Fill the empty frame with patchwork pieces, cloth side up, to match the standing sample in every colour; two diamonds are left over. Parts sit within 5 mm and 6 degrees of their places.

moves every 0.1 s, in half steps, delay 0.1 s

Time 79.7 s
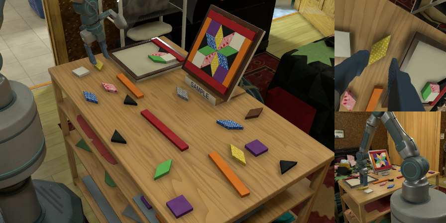C538 R432701605519597514577476560047e381563551

R496500498
hold
hold
R499500498500498500500
R499504498
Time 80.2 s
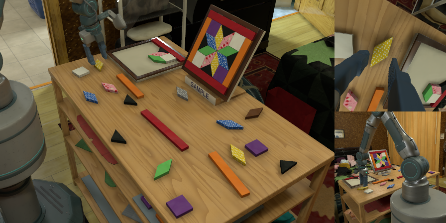C538 R431701605518597514577477560047e381563551

R500516497
R502524499500498500500
R500528500
R499528498
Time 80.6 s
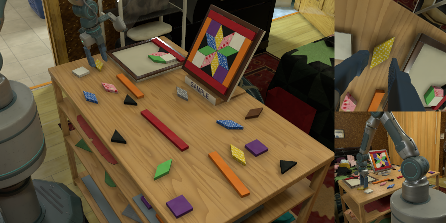C538 R432704604518597514576477561047e383565553

R499520498
R499510498
hold
R497498497
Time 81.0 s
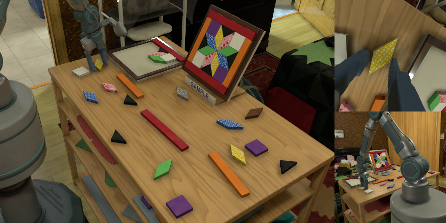C538 R432709604518597514576477561047e385567556

R497498497502500499488
hold
hold
R500498500
